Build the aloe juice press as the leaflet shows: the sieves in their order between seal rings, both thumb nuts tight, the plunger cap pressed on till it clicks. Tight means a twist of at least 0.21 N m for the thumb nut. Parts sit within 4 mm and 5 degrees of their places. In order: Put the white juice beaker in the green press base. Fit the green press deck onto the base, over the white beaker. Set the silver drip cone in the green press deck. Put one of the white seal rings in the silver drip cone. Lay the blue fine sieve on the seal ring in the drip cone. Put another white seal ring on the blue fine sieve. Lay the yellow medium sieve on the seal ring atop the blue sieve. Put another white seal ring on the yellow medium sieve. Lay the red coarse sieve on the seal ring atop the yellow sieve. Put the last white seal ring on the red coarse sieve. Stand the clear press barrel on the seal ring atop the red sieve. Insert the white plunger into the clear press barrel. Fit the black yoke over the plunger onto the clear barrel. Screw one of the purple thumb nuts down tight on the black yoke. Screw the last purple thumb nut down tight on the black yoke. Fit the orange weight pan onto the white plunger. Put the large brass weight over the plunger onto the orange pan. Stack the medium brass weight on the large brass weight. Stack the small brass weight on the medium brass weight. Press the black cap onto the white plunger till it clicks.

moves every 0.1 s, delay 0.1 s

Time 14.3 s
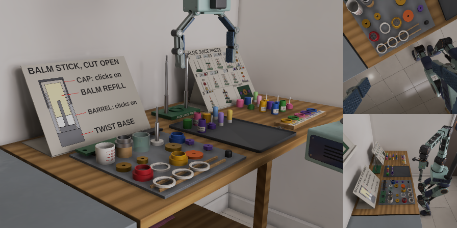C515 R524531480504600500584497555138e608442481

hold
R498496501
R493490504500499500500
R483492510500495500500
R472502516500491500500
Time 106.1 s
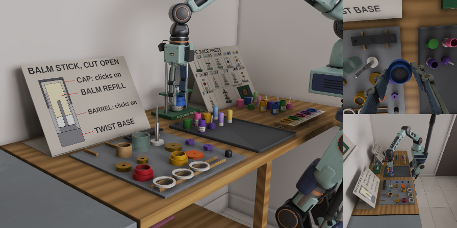C515 R510571579500600500550500586055e586460590

R500466542500489500500
R501467543500489499500
R500468544500489499500
R500470545501489500500
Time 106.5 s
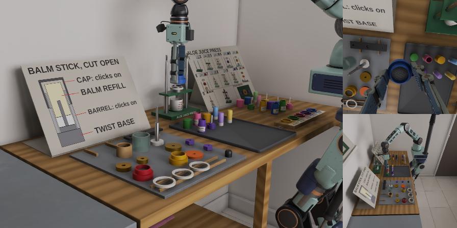C515 R511556598500600499535501594055e591453600

R500470547501488500500
R500472547500488500500
R500474548500489500500
R500476549500489500500
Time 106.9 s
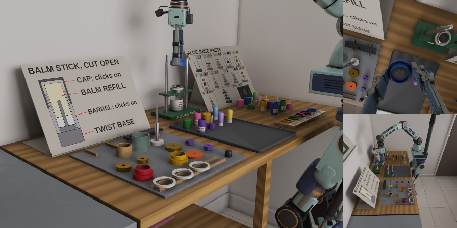C515 R510543619500600500518500598055e595451610

R500478549501489500500
R500482552501489500500
R501488552500490500500
R500497552500491500500
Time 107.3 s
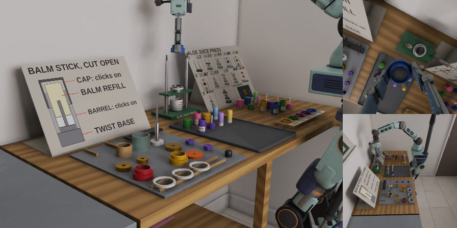C515 R511534641500600500501500600055e596453619

R500509548501491500500
R500526535501493500500
R499539521501495500500
R499549509501497500500
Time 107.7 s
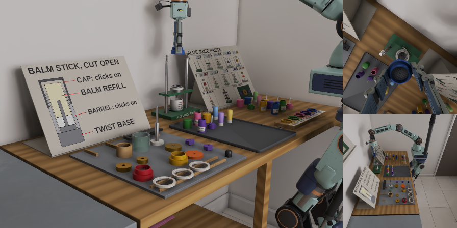C515 R511541659500600499489501599055e593462629

R499553503
R500548500
R500541499
R500531499
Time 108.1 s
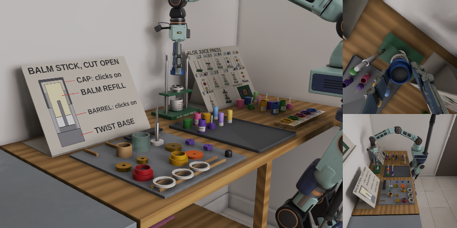C515 R511563660501600500487500599055e590469632

R500519500
R500508500
hold
hold
